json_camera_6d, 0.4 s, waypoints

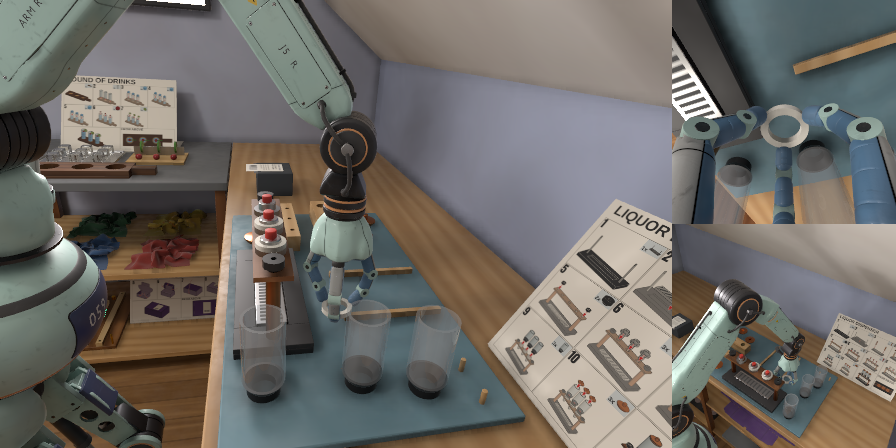R 2 121 631, -6 91 41, 80 29 -52, 42, tips 0 -27 147, 24 14 147, -28 16 147. Base. Camera 449, 7 -91 -41
{"arm": {"position": [0.002, 0.121, 0.631], "rotation": [0.590, -0.295, 0.751, 0.805, 0.289, -0.518], "gripper": 0.042, "thumb": [0.000, -0.027, 0.147], "index": [0.024, 0.014, 0.147], "middle": [-0.028, 0.016, 0.147]}, "base": [0.000, 0.000, 0.000]}

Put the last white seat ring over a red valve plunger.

{"arm": {"position": [-0.049, -0.027, 0.646], "rotation": [0.247, -0.382, 0.891, 0.967, 0.162, -0.199], "gripper": 0.027, "thumb": [0.000, -0.022, 0.145], "index": [0.019, 0.010, 0.144], "middle": [-0.022, 0.012, 0.145]}, "base": [0.000, 0.000, 0.000]}
